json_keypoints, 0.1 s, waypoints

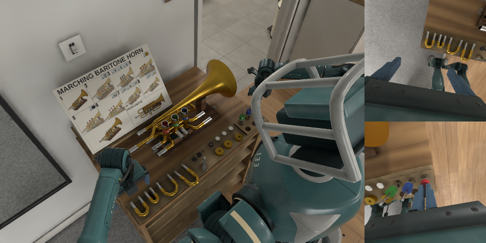R 409 -371 88, -1 0 -100, 1 -100 0, 5. L 349 328 247, 1 0 -100, 0 -100 0, 110. Base. Camera -20 396 1037, 48 -37 -80, -64 -77 -3
{"right": {"points": [409.4, -370.5, 208.1, 408.6, -358.4, 88.0, 408.8, -383.4, 88.1]}, "left": {"points": [348.2, 329.0, 367.3, 349.2, 263.5, 247.6, 349.2, 393.5, 247.0]}, "base": [0.0, 0.0, 0.000]}

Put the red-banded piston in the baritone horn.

{"right": {"points": [412.4, -360.0, 273.8, 413.1, -350.4, 153.8, 413.2, -370.4, 153.8]}, "left": {"points": [348.7, 329.1, 367.6, 348.7, 264.0, 247.6, 348.7, 394.0, 247.6]}, "base": [0.1, 0.0, 0.000]}
